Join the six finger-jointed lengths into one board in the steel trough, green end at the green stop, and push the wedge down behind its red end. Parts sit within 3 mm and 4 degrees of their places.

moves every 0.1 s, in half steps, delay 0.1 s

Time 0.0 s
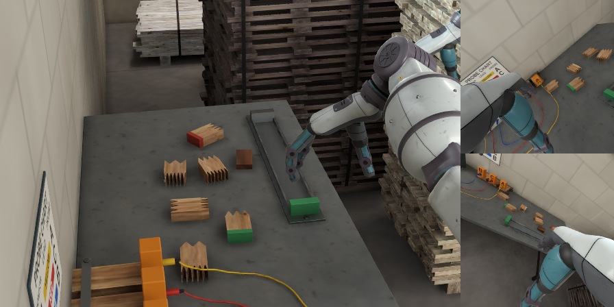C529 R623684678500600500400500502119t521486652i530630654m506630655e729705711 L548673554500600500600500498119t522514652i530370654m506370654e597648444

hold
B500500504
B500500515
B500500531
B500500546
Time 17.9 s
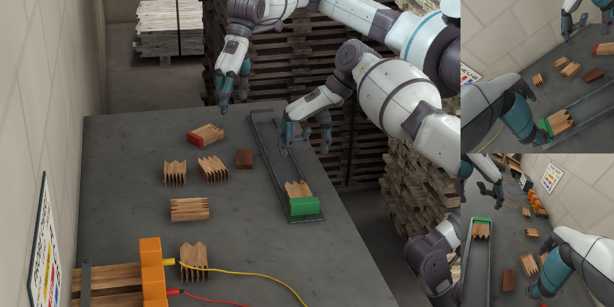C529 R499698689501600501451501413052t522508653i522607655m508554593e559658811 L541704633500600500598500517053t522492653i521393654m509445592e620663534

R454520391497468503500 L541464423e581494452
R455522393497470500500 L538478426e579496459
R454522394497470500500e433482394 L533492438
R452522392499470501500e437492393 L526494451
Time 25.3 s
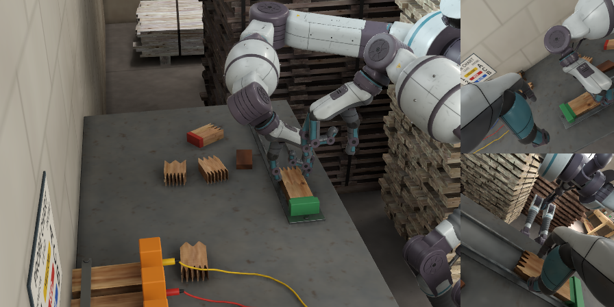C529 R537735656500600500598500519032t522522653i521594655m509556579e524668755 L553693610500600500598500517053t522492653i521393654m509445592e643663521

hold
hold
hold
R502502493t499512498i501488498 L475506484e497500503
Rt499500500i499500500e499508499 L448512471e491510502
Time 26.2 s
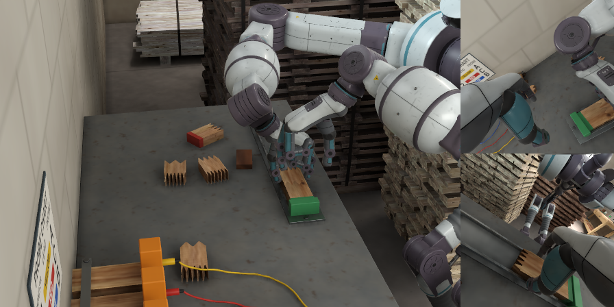C529 R537735654500600500598500519035t523520653i522596655m509556579e523669753 L537697601501600500599499516053t522492653i521393654m509445593e640665522

R500472503t500495500i500504500m500500501 L396526446500502503500e465524515
R500440500500502500500t499492500i500508500m500499506 L394526444500504503500e462520518
R499414501500516500500t499489500i500510500m500500507 L394528444e459520520
R496398501500530500500m500500507 L393524446e455518524
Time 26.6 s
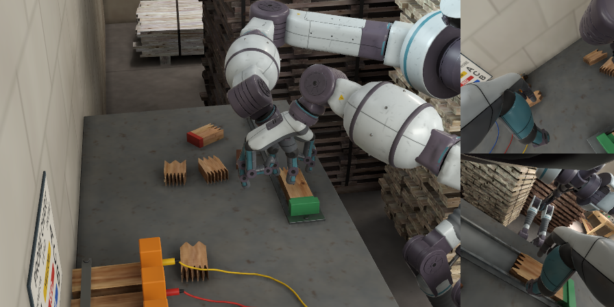C529 R537727654500600500598500518044t523514653i522602655m509555583e524667754 L516702591501600500599498514053t522492653i521393654m509445593e633670525

R491400508500538500500t499496500m500500507 L394526447500502503500e456518526
R484410512499540499500m500499506 L394532447e452518530
R472422517499542499500i499501500m500500505 L396536446498502504500e453518531
R466432522500542500500 L401546449498502504500e450526534
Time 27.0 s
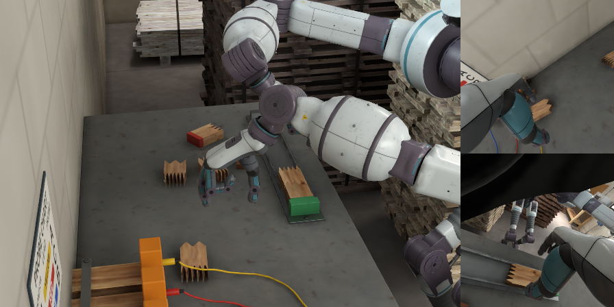C529 R535710655500600500600500496052t522508653i522607655m509554590e527659761 L497706581501600501599499513053t522492653i521393654m509445593e623672531

R459442526500542500500m500500501 L413554457e454528533
R454452530500542500500 L431562465500502503500e461532529
R447462534499542499500 L456564478e476534518
R444472536499542499500 L477560489e491530508
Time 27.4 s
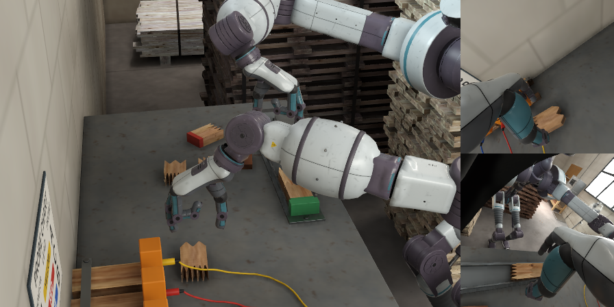C529 R526697661500600500593500463053t521508653i521608655m509554593e531655771 L479719571501600501599499511053t522492653i521393654m509445593e613678538

R443482538500540500500 L492538497
R441488539500540500500
R440492540500542500500
R438498542501542501500
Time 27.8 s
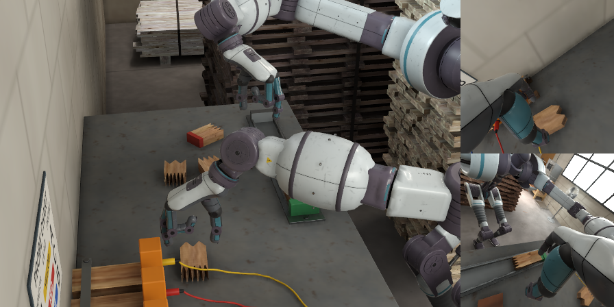C529 R515693669501600500579499438053t521508653i521608655m509554593e536655780 L477725570500600501599500511053t522492653i521393654m509445593e612682539

R437500540501542501500
R435500542499540501500
R431500546499540501500
R428500548500540503500
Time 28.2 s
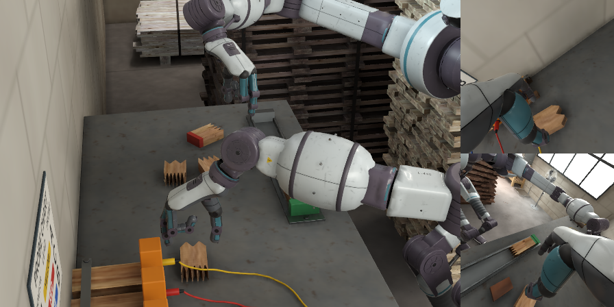C529 R503693676501600500560499420053t521508653i521608655m509554593e540656788 L477725571500600500599500511053t522492653i521393654m509445593e612682539

R423500549501540501500e515514526
R425500548501536501500
R432502544500526500500
R444500536500516503500
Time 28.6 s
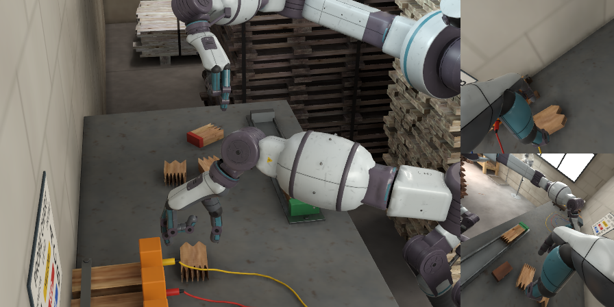C529 R488693686501600500537500407053t521508653i521608655m509554593e543658793 L477725571500600500599500511053t522492653i521393654m509445593e612682539

R468500521500508503500
hold
hold
hold
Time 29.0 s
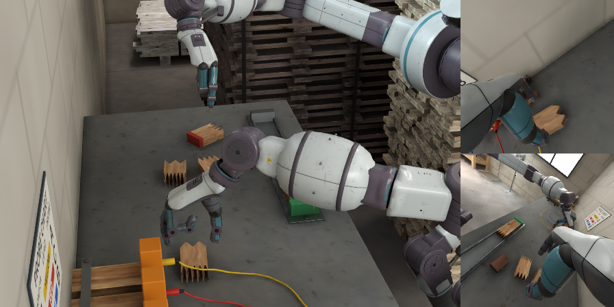C529 R481693691500600500529500404053t521508653i521608655m509554593e544659794 L477725571500600500599500511053t522492653i521393654m509445593e612682539

hold
L501520501t500498500i500502500
L503540500t500495500i500506500
L503554500499500499500t500491500i500509500
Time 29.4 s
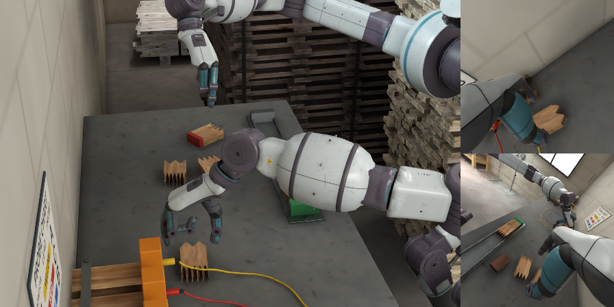C529 R481693691500600500529500404053t521508653i521608655m509554593e544659794 L477726571500600500599500511053t522492653i521393654m509445593e612682539

L501550499t500489500i500510500
L501538501t499489500i500511500
L500524500t500490500i500505500
L500508500t500502500i500501500
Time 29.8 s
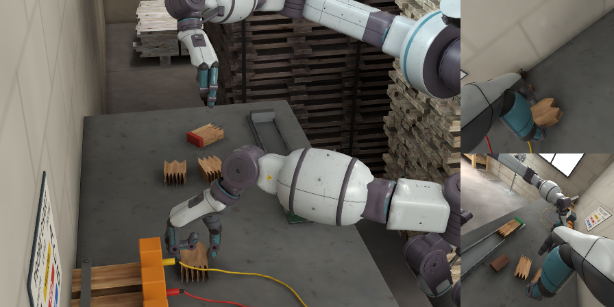C529 R481693691500600500529500404053t521508653i521608655m509554593e544659794 L477736571501600500599499511035t521480653i521405655m509445593e613687539

Lt501494499i501508499m500500499
Lt501485497i502518497m500501496
Lt501477496i503523496
Lm500500496
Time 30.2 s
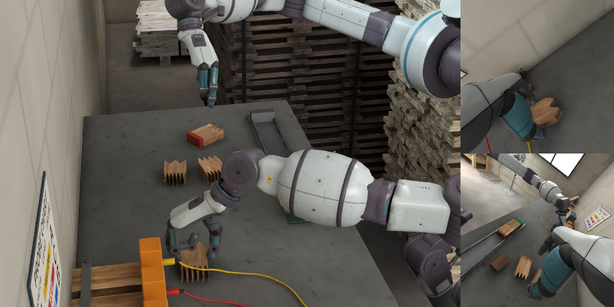C529 R481693691500600500529500404053t521508653i521608655m509554593e544659795 L477737571500600500599500511034t522480653i521406654m509446591e613688539

Lt501476496i503524496m500500496
Lt502476496m500500496
Li503524495m500500496
hold
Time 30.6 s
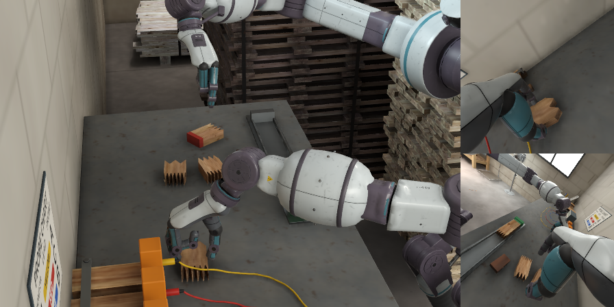C529 R481693691500600500529500404053t521508653i521608655m509554593e544659795 L477737571500600500599500511033t521479653i522407655m509446585e613688539

Lm500500496
hold
L500486500m500499497
L501460501e499474499
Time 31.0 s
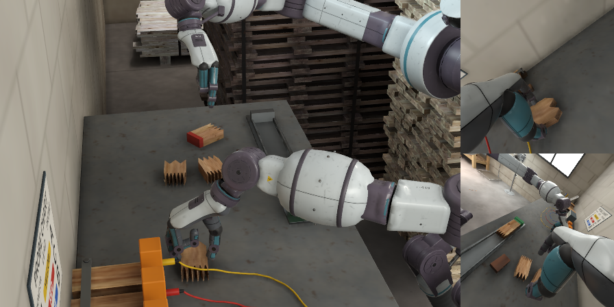C529 R481693691500600500529500404053t521508653i521608655m509554593e544659794 L477737571500600500599500511033t521479653i522407655m509446581e613688539

L504428510e500458497
L513406523500498500500e500450497
L524406548e503454497
L534420571e501458499
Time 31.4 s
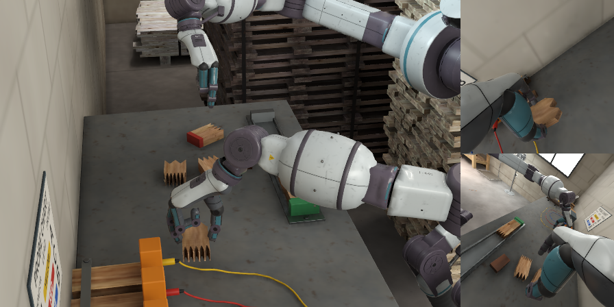C529 R481693691500600500529500404053t521508653i521608655m509554593e544659794 L479722574500600500599500512033t521480653i522407655m509445580e613682538

L543446590e500470500
L548468602499498499500e497480503
L552484606e494486505
L552494609500498500500e490490509
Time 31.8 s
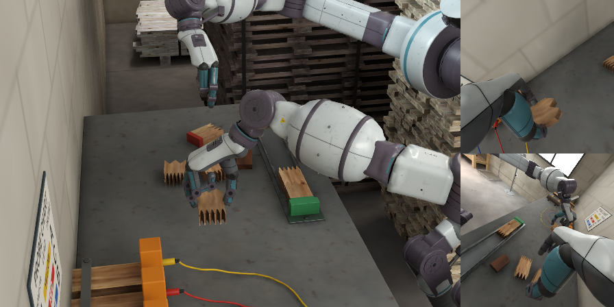C529 R481693691500600500529500404053t521508653i521608655m509554593e544659794 L488712592500600499599501513033t521479653i522407655m509445580e613675538

L553498608501498499500e485492513
L552500609e481492517
L552500609500498497500e475492523
L553502611e470492527
